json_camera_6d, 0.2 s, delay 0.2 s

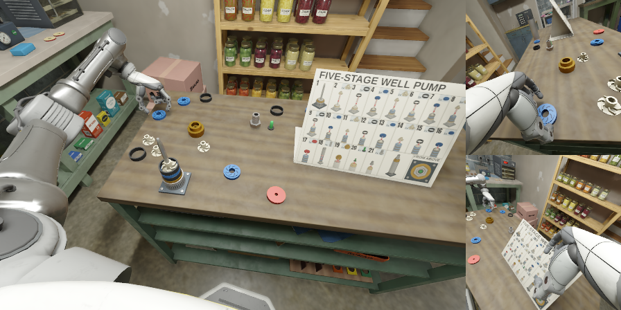R 468 -137 324, -28 67 68, -24 -74 63, 38, tips 13 14 127, 17 88 129, 7 47 80, -11 43 71. L -295 -176 777, 7 83 55, -97 18 -15, 40, tips 13 -12 130, 16 -90 131, 6 -47 80, -11 -44 71. Base. Camera 512, 0 -65 -76
{"right": {"position": [0.468, -0.137, 0.324], "rotation": [-0.929, -0.014, -0.369, -0.239, -0.740, 0.629], "gripper": 0.038, "thumb": [0.013, 0.014, 0.127], "index": [0.017, 0.088, 0.129], "middle": [0.007, 0.047, 0.080], "ring": [-0.011, 0.043, 0.071]}, "left": {"position": [-0.295, -0.176, 0.777], "rotation": [0.225, 0.521, -0.824, -0.972, 0.178, -0.152], "gripper": 0.040, "thumb": [0.013, -0.012, 0.130], "index": [0.016, -0.090, 0.131], "middle": [0.006, -0.047, 0.080], "ring": [-0.011, -0.044, 0.071]}, "base": [0.000, 0.000, 0.000]}

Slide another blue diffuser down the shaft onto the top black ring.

{"right": {"position": [0.468, -0.137, 0.324], "rotation": [-0.929, -0.014, -0.369, -0.239, -0.740, 0.629], "gripper": 0.038, "thumb": [0.013, 0.014, 0.127], "index": [0.017, 0.088, 0.129], "middle": [0.007, 0.047, 0.080], "ring": [-0.011, 0.044, 0.070]}, "left": {"position": [-0.295, -0.163, 0.795], "rotation": [0.218, 0.521, -0.825, -0.974, 0.173, -0.149], "gripper": 0.038, "thumb": [0.013, -0.015, 0.126], "index": [0.016, -0.087, 0.127], "middle": [0.006, -0.047, 0.080], "ring": [-0.011, -0.044, 0.071]}, "base": [0.000, 0.000, 0.000]}
